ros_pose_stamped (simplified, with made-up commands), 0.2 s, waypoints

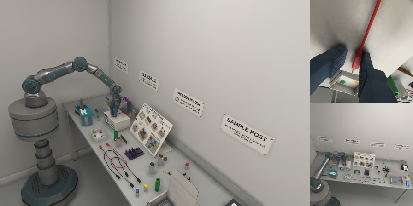R 615 -282 969, -18 -22 -96, 29 -94 16, 27. Base. Camera -54 -1713 1920, 55 70 -45, 81 -58 8
pose: {position: {x: 0.6148, y: -0.2816, z: 0.9690}, orientation: {x: 0.980, y: 0.139, z: -0.104, w: 0.098}}
gripper: {position: 0.0267}
base: {forward: 0.0000, left: 0.0000, turn_left: 0.000}

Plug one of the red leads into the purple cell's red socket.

pose: {position: {x: 0.6147, y: -0.2818, z: 0.9666}, orientation: {x: 0.980, y: 0.138, z: -0.103, w: 0.102}}
gripper: {position: 0.0000}
base: {forward: 0.0001, left: 0.0000, turn_left: 0.000}
